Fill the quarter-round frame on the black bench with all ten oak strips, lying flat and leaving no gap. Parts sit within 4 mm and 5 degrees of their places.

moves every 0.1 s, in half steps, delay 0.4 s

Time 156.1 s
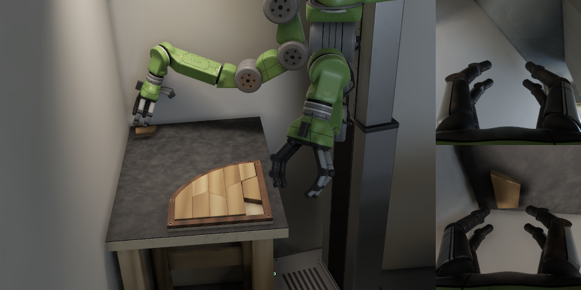C529 R414709688456590493517500401060t518462647i518538647m482538647r482462647e515671680 L532656485469585457581500442057t519536647i518463647m482464646r482536647e562659562

hold
hold
hold
hold
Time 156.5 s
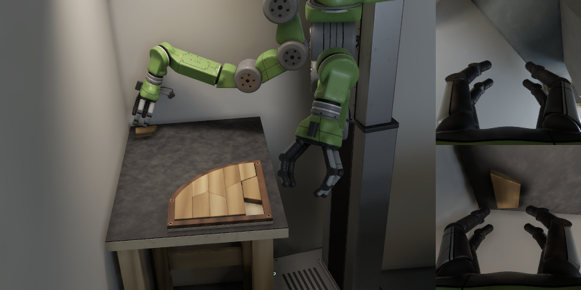C529 R414709688456590493517500401060t518462647i518538647m482538647r482462647e515671680 L535656485470585458581500442057t519536647i518463647m482464646r482536647e563659563

R502498502
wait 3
R502510500e504490499
R502522500e506496499 Le500496502
R502536500
R502546502t500503500i500497500m500497500r500503500
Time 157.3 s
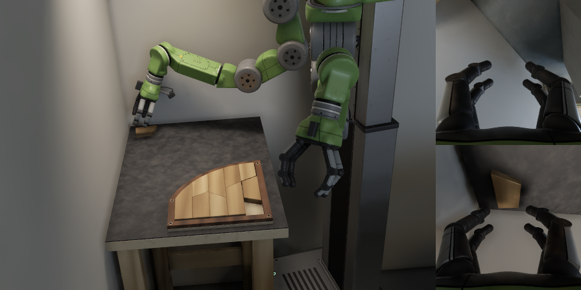C529 R414709688456590493517500401060t518462647i518538647m482538647r482462647e515671680 L535656485470585458582500442057t519536647i518463647m482464646r482536647e563659563

R500536502500500502500t500508500i500492500m500492500r500508500
R502524500t500512500i500488500m500488500r500512500
Rt500512500i500488500m500488500r500512500
Rt500504499i500494499m500495499r500505499
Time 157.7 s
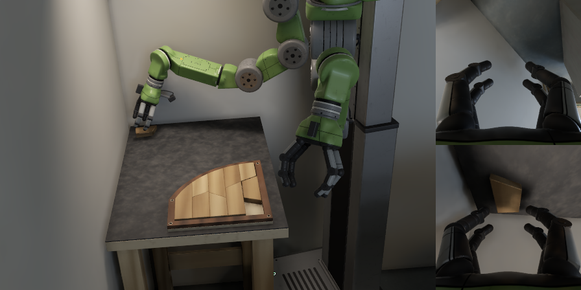C529 R414714688457590493517500401060t518462647i518538647m482538647r482462647e516671680 L535656485470585458582500442057t519536647i518463647m482464646r482536647e563659564

Rt500516495i500475492m500479493r500521493
Rt500529488i500458480m500464482r500536482
Rt500536483i500451473m500459476r500541476
Rt500535484m500474484r500526484
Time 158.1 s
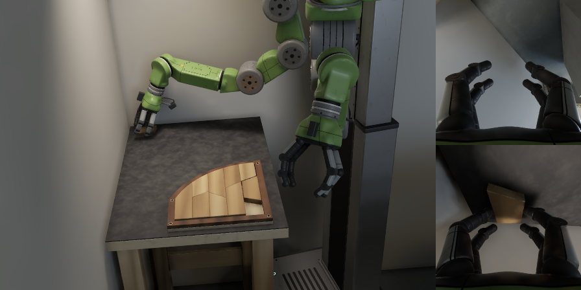C529 R414719688456589493517500401046t518470647i518531647m482528647r482472647e517673680 L535656485470585458582500442057t519536647i518463647m482464646r482536647e563659564

Rt500539482i500448471m500477487r500523487
hold
hold
hold
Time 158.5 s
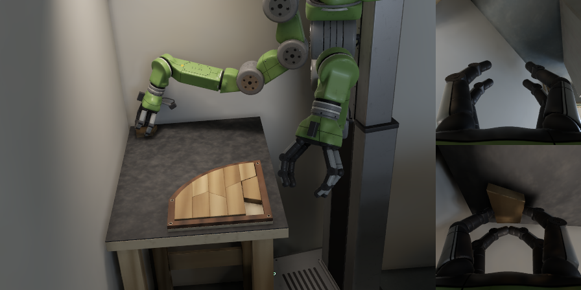C529 R414720688456589493517500401043t518471646i518530646m482505638r482495638e517673680 L535656485470585458582500442057t519536647i518463647m482464646r482536647e563659564

R502486500t500537483i500449473
R502468498t500536484i500450474m500478487r500522487
R506448493500496500500
R514436481500490500500
R529452449500478500500t500535485i500451475m500479487r500521487
R544478417500464500500
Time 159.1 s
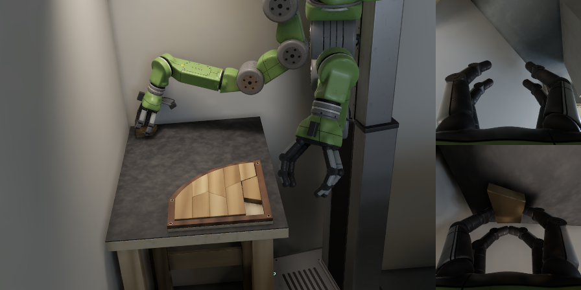C529 R414718688456589493517500401042t518472646i518530646m482505639r482495639e517673680 L535656485470585458582500442057t519536647i518463647m482464646r482536647e563659564

R549494394500456500500i500452476m500480488r500520488
R547498383500452500500
R544500378500450500500m500481488r500519488
R541500376498450500500
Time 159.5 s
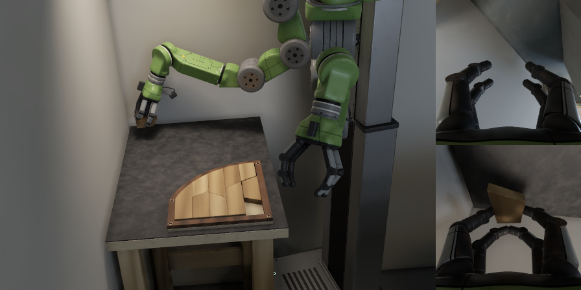C529 R417707682456589489525501403042t518472646i518530646m482505640r482495640e518670679 L535656485470585458582500442057t519536647i518463647m482464646r482536647e563659564

R543502376498450498500t500534486i500452477
R546500379500450500500e502490482
R553498382500450500500
R561500386498450500500
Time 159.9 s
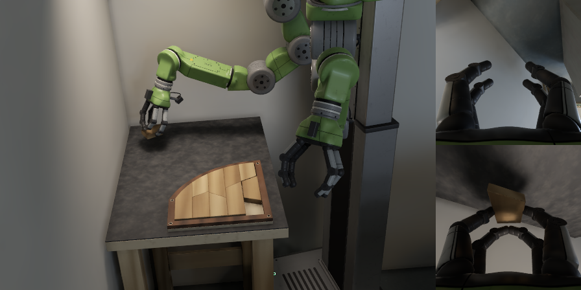C529 R427707657462589476557502418042t518472646i518530646m482505640r482495640e525671675 L535656485470585458582500442057t519536647i518463647m482464646r482536647e563659564

R566500391498450500500
R571500396498450500500
R575498397498450500500
R576498400498450500500
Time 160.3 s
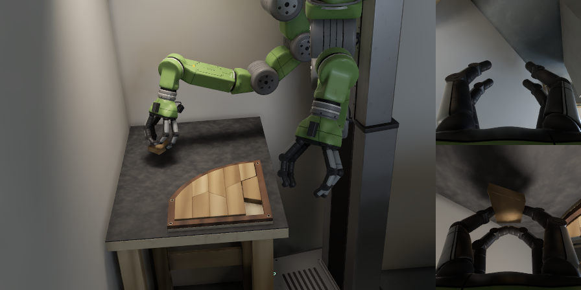C529 R437707630474590465583502444042t518472646i518530646m482505640r482495640e526670671 L535656485470585458582500442057t519536647i518463647m482464646r482536647e563658564

R584500403498456500500
R589500406498466500500
R598500412498480500500i500453477m500482489r500518489 L504498503
R606500416498490500500
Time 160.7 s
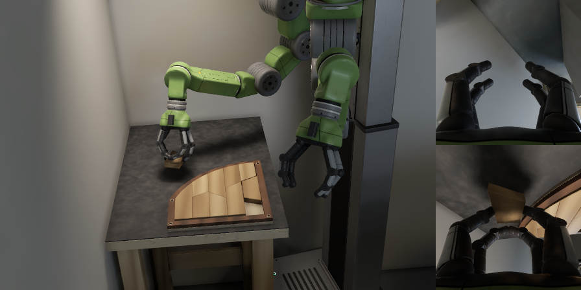C529 R453707607489590457598502478042t518472646i518530646m482505640r482495640e526670667 L535657485470585458582500442057t519536647i518463647m482464646r482536647e563659564

R609500419
R611498421
R609500421e518500481
R601502417e514496470
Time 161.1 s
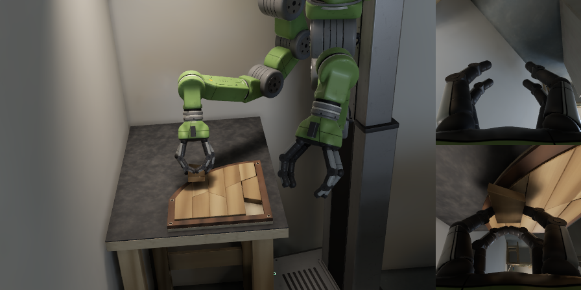C529 R472707586500590456600502503042t518472646i518530646m482505640r482495640e528670663 L535657485470585458582500442057t519536647i518463647m482464646r482536647e563659564

R588508421e508496463
R570514431
R544512456
R520508482
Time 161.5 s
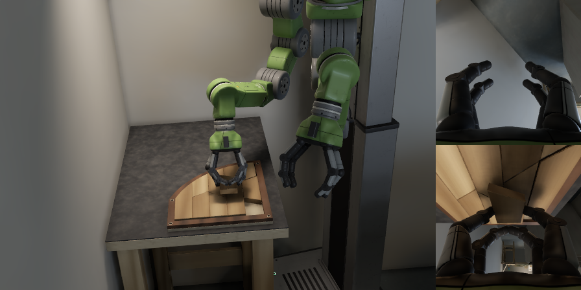C529 R496708568500590456600502505042t518472646i518530646m482505640r482495640e533671660 L536656485470585458582500442057t519536647i518463647m482464646r482536647e563658564

hold
R500500502
hold
hold
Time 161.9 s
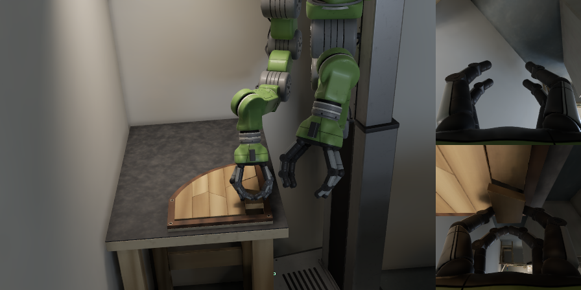C529 R511710553500590456600502505042t518472646i518530646m482505640r482495640e535671652 L536657484470585458582500442057t519536647i518463647m482464646r482536647e563658564

R500506500
R498512500500502500500
R497512504
R496510507
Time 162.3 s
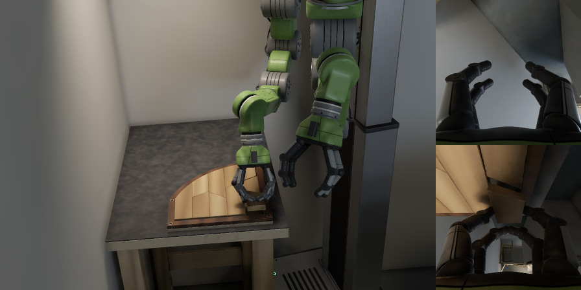C529 R511711553501589455600501505042t518472646i518530646m482505640r482495640e535671652 L535656485470585458582500442057t519536647i518463647m482464646r482536647e563658564

R494506509
R494500509
R496500507499500504500
R499500506498500508500t500532487
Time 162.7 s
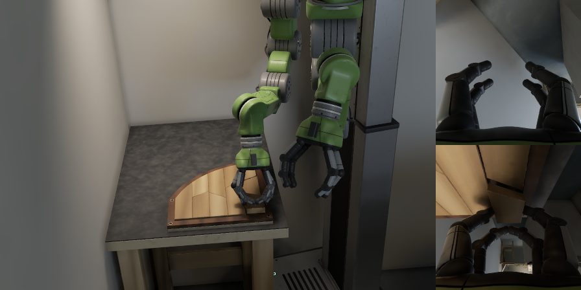C529 R511713553501590455600501504042t518472646i518530646m482505640r482495640e535671652 L536657485470585458582500442057t519536647i518463647m482464646r482536647e563658564

R501502504499500512500t500531488i500453478m500483490r500517490
R502504502499500516500t500524492i500463486m500487493r500513493
R502504502499500514500t500508498i500487497m500495498r500505498
R500504502500500510500t500499500i500500501m500501500r500499500
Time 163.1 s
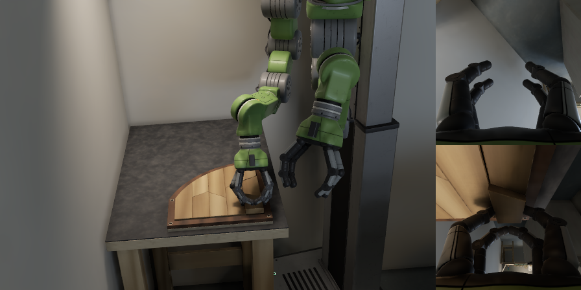C529 R510714554500589455600502504042t518473646i518531647m482505640r482495640e535672654 L536656485470585458582500442057t519536647i518463647m482464646r482536647e563658564

R500504502t500499500i500501500
Rt500498500i500501501m500501500r500499500
Rt500498500i500502500m500502500r500498500
R502504502t500495500i500505501m500508502r500492502
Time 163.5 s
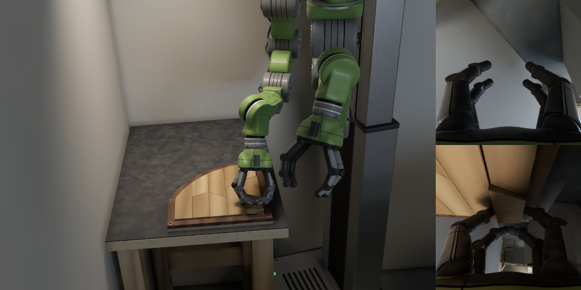C529 R510714554492589454599511504043t518472646i518531647m482505640r482495640e537673655 L536656485470585458582500442057t519536647i518463647m482464646r482536647e563658564

Rt500491500i500510500m500522504r500478504
Rt500493500i500511500m500524505r500476505
Rt500498500i500512500m500520504r500480504
Ri500512500m500512502r500488502
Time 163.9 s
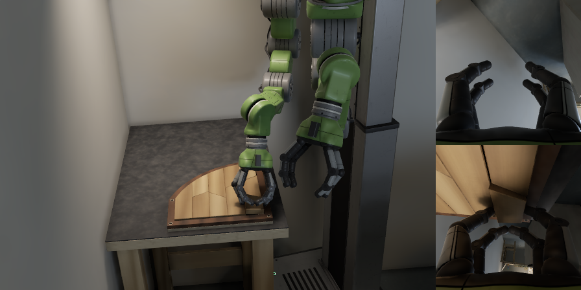C529 R510714554490589455599513504048t518470646i518533646m482508640r482492640e537673655 L536657485470585458582500442057t519536647i518463647m482464646r482536647e563658564

Rm500506501r500494501
Ri500511501
R504502503
R504494503m500501500r500499500
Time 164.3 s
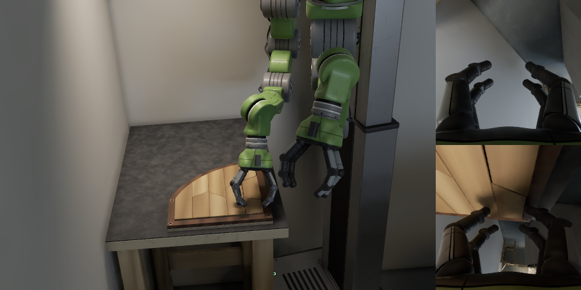C529 R510714554490589455599513504059t518462646i518537646m482530645r482470645e537673655 L535657485470585458582500442057t519536647i518463647m482464646r482536647e563658564

R503480505500500500500
R501440504499500494500i500501500
R499404504501500486500t500495500i500498500m500505500r500495500
R500404502501500484500t500490500i500502500m500511500r500489500
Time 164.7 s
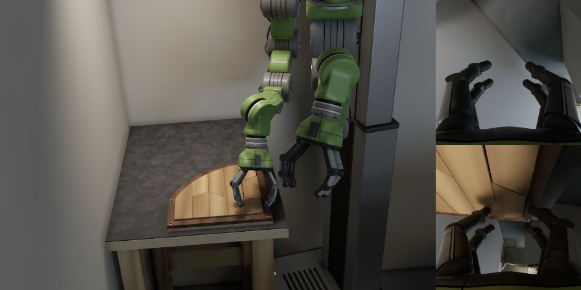C529 R510714554490589455599513504063t518463646i518542646m482535646r482465646e537673655 L536657485470585458582500442057t519536647i518463647m482464646r482536647e563658564

R500424502501500484500t500487500i500506500m500514500r500486500
R502456502500500490500i500505500
Ri500501500
hold
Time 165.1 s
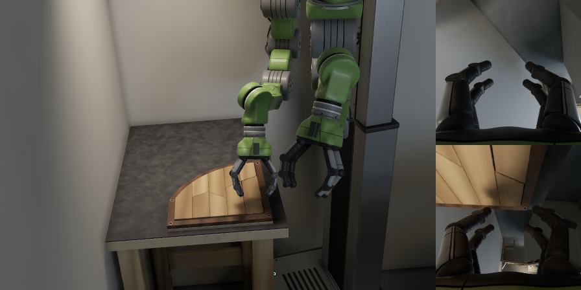C529 R510702554495589455600508504069t518463646i518548647m482536646r482464646e536669653 L536656485470585458582500442057t519536647i518463647m482464646r482536647e563658564

hold
hold
hold
hold
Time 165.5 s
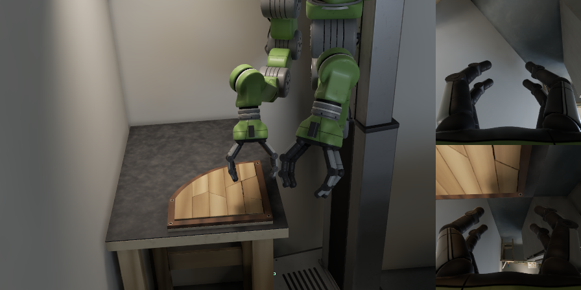C529 R510692554501589455600500504086t518450646i518552647m482550646r482451646e533665650 L535657485470585458582500442057t519536647i518463647m482464646r482536647e563658564

hold
hold
hold
hold
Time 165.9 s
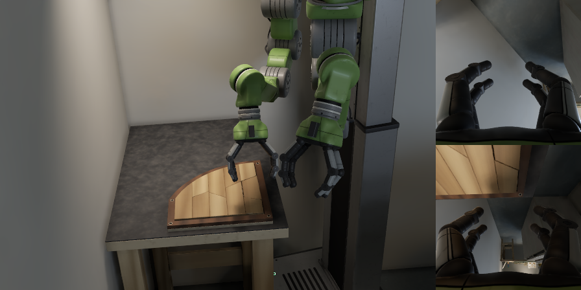C529 R510692554501589455600501504085t518450646i518551647m482550646r482450646e533665650 L536656485470585458582500442057t519536647i518463647m482464646r482536647e563658564

hold
hold
hold
hold
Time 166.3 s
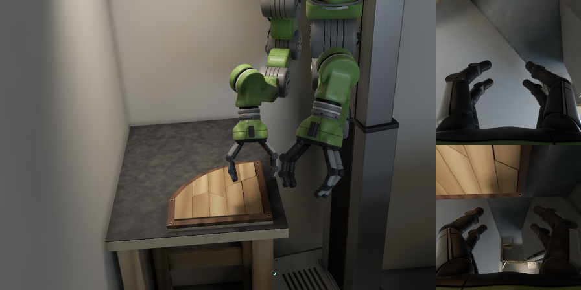C529 R510692554501589455600501504085t518450646i518551647m482550646r482450646e533665650 L536657485470585458582500442057t519536647i518463647m482464646r482536647e563658564

done
